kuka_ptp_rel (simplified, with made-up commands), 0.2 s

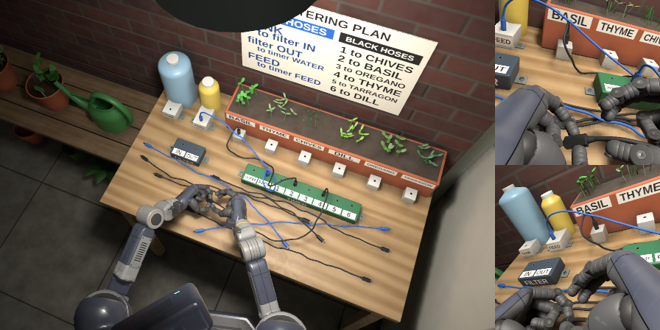R joints 5 6 -27 106 12 -42 61, 515 29 949, 30 82 -48, 95 -32 4, 29, tips 15 25 124, 24 69 125, 6 69 125, -10 41 66, -22 39 60. L joints 50 23 -62 94 54 -53 26, 528 51 901, 0 -77 -63, -100 0 0, 2, tips 18 -34 106, 19 -57 107, 6 -45 63, -10 -42 56, -22 -42 51. Torso joints 589. Base. Camera 2 -160 2372, 42 7 -91, 12 -99 -2

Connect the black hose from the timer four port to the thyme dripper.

R: GRIP(28.7)
L: PTP_REL {A1 -0.06, A2 -0.20, A3 -0.06, A4 0.05, A5 -0.23, A6 0.10, A7 0.05}
L: GRIP(0.0)
